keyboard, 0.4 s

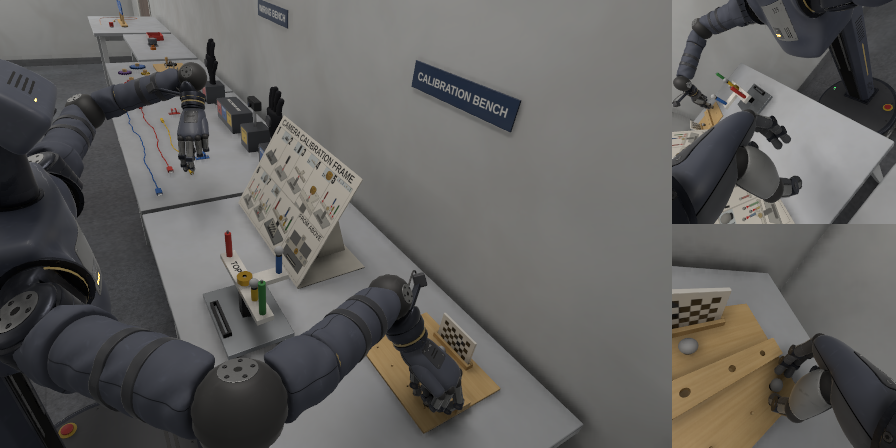R 218 653 446, 0 100 0, 86 0 -51, 27, tips 15 25 124, 24 65 126, 7 69 125, -10 40 66, -21 39 60. L -353 512 1024, 0 100 0, -15 0 99, 46, tips 15 -16 125, 24 -77 125, 6 -77 125, -10 -41 66, -21 -39 60. Base. Camera 683, 4 55 83, 100 -8 0

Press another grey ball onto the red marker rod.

R> f3 x14 thumb 0 6 0 index 0 -8 -1 middle 0 -6 0
